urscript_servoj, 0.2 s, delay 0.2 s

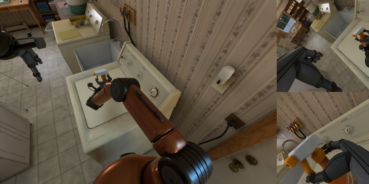R joints -5 82 10 70 42 -82 49, 704 -112 167, 100 0 -8, -1 -100 -7, 68, tips 12 -1 104, 19 81 105, 5 79 105, -8 34 51. L joints -22 10 3 95 -39 53 36, 488 104 490, 0 0 -100, -100 0 0, 81, tips 13 10 103, 18 -89 104, 3 -89 105, -11 -90 102. Torso joints 329. Camera 47 -37 762, 55 -30 -78, -48 -88 0
servoj([-0.0859, 1.4362, 0.1687, 1.2249, 0.7264, -1.4271, 0.8525]) # right
rq_move(40) # right
set_thumb([0.012, -0.001, 0.104]) # right
set_index([0.019, 0.081, 0.105]) # right
set_middle([0.005, 0.079, 0.105]) # right
set_ring([-0.008, 0.034, 0.051]) # right
servoj([-0.3879, 0.1689, 0.0461, 1.6496, -0.6871, 0.9262, 0.6254]) # left
rq_move(0) # left
set_thumb([0.013, 0.010, 0.103]) # left
set_index([0.018, -0.089, 0.104]) # left
set_middle([0.003, -0.089, 0.105]) # left
set_ring([-0.011, -0.090, 0.102]) # left
set_torso([0.329])

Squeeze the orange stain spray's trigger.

servoj([-0.0875, 1.4363, 0.1697, 1.2242, 0.7277, -1.4275, 0.8509]) # right
rq_move(63) # right
set_thumb([0.013, 0.003, 0.104]) # right
set_index([0.020, 0.075, 0.105]) # right
set_middle([0.006, 0.076, 0.105]) # right
set_ring([-0.008, 0.034, 0.055]) # right
